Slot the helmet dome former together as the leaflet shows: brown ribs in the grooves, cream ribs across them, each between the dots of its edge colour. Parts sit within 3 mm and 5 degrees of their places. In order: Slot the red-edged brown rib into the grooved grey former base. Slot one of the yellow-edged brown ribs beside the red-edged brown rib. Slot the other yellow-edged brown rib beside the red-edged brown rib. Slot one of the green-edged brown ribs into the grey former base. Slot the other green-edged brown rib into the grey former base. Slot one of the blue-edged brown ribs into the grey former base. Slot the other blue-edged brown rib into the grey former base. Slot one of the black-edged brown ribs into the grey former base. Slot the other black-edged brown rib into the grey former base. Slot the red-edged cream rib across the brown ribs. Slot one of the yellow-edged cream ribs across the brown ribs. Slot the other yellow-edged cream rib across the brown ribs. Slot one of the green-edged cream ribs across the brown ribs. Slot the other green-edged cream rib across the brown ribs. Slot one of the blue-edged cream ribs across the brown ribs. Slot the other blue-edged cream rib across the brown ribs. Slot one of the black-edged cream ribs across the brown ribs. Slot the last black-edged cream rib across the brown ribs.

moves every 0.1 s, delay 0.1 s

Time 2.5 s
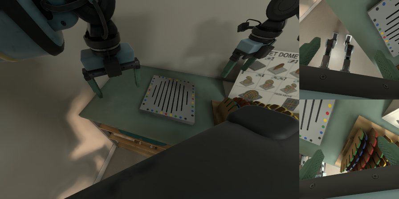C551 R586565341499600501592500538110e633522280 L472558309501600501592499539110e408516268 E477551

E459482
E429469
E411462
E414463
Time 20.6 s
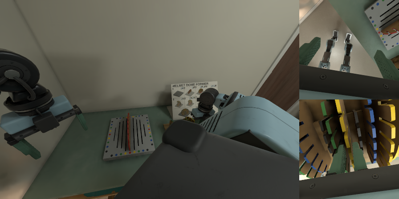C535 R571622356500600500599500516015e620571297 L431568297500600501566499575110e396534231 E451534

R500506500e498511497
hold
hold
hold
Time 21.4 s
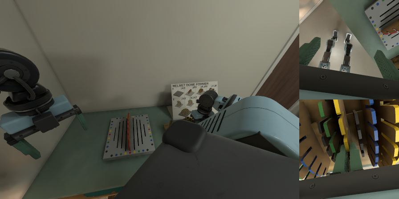C535 R572624356500600500599500516006e619574296 L431568297500600501566499575110e397534231 E451534

R500499500
R500494500
R500488500
R499478500
R500468500
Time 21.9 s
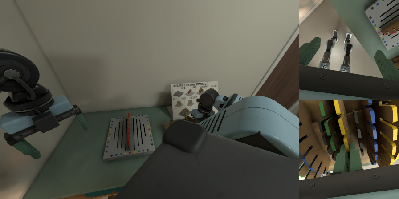C535 R572621356500600500599500516005e619573296 L431568297500600501566499575110e397534231 E451534

R500457500
R500450500
R500448500e498488514
R499452500e501479513
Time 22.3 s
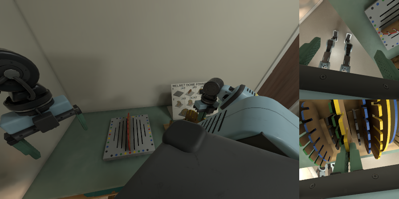C535 R572602356500600500599500516005e618570301 L431568297500600501566499575110e397534231 E451534

R495460499e501479512
R490468498500500500500e497483515
R481477497e494488518
R471484496501500500500e493489520
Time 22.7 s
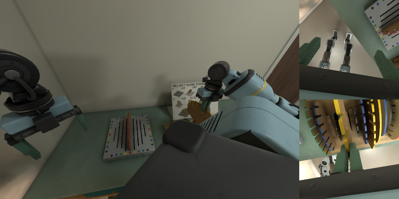C535 R569586355500600501599500516005e617563307 L431568297500600501566499575110e397533231 E451534

R461494494
R453497493
R448500492
R445500492501500501500
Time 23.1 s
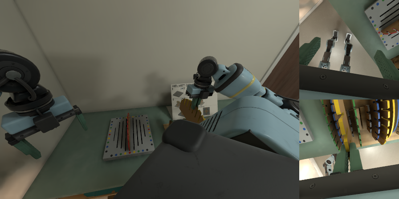C535 R550583353500600501599499516005e610558320 L431569298500600501566499575110e396534232 E451534

R445500494
R445500497
R444500502
R444499507
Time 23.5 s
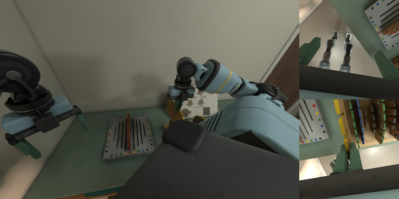C535 R527584351500600502599500516005e596549337 L431569298500600501566499575110e396534232 E451534

R445499510501501501500
R445500511e455473526
R445500511501500501500
R445499512
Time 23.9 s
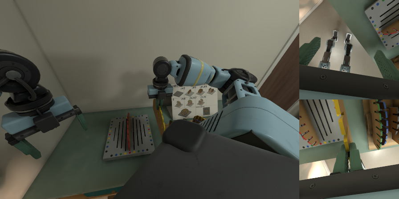C535 R503584355500600502599500515005e576538348 L431569298500600501566499575110e396534231 E451534

R445501511
R445500511501500501500
R445499511
R447500512e449482502
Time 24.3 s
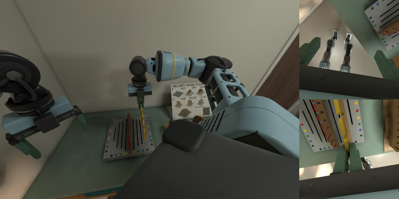C535 R479584360499600503599500515005e553531353 L431569298500600501566499575110e396534231 E451534

R451501511501500501500e451488500
R457503510
R467510507
R477519506
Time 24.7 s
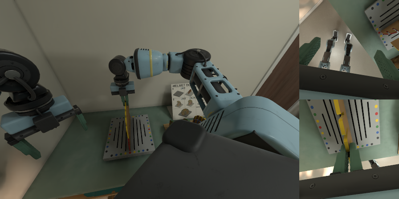C535 R460584363499600503599501515005e535527353 L431568297500600501566499575110e397533231 E451534

R487532504
R494540502
R499543501
R501541500e495510501
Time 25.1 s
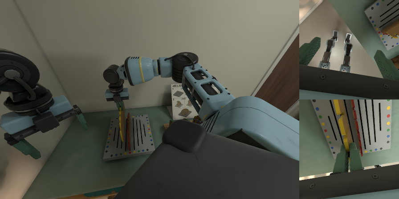C535 R455599365499600503599501515005e530533353 L431568297500600501566499575110e397534231 E451534

R501535500
R500527500
R501519500
R500511500
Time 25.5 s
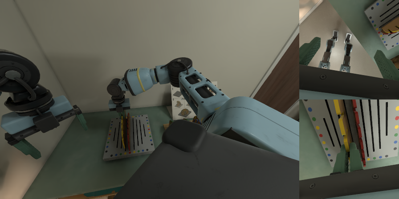C535 R454613365499600503599501515005e528537354 L431569298500600501566499575110e396534231 E451534

R500504500
hold
hold
R500500500
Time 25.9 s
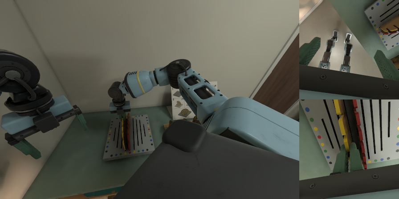C535 R455615365499600503599501515005e528537354 L431569298500600501566499575110e396534231 E451534

R500502501501500500500
R501504501
R501505500
R500505500
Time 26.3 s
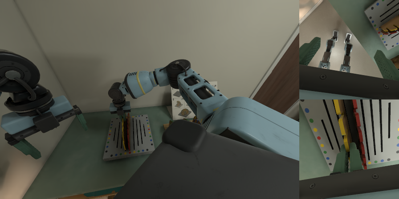C535 R455617365499600504599501515005e528538354 L431569298500600501566499575110e396534231 E451534

R500505499e496497499
R500504498500501500500e496495499
R501502497e497495499
R501501496500500500500
